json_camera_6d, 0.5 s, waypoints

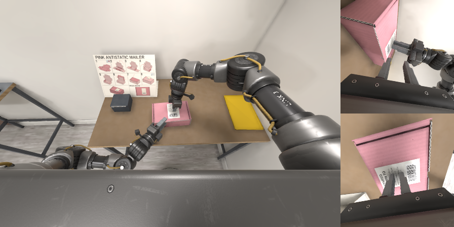R 25 -33 743, -10 55 83, 10 84 -54, 14. L -34 48 646, 55 -59 59, 10 -66 -75, 33. Base. Head 0 57. Camera 700, 0 -54 -84
{"right": {"position": [0.025, -0.033, 0.743], "rotation": [0.990, -0.034, 0.139, 0.105, 0.837, -0.537], "gripper": 0.014}, "left": {"position": [-0.034, 0.048, 0.646], "rotation": [-0.830, -0.467, 0.305, 0.096, -0.658, -0.747], "gripper": 0.033}, "base": [0.000, 0.000, 0.000], "head": [0.001, 1.001]}

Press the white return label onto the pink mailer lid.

{"right": {"position": [0.026, -0.030, 0.739], "rotation": [0.990, -0.033, 0.140, 0.104, 0.838, -0.536], "gripper": 0.068}, "left": {"position": [-0.038, 0.050, 0.638], "rotation": [-0.831, -0.467, 0.303, 0.093, -0.654, -0.751], "gripper": 0.033}, "base": [0.000, 0.000, 0.000], "head": [0.002, 1.001]}
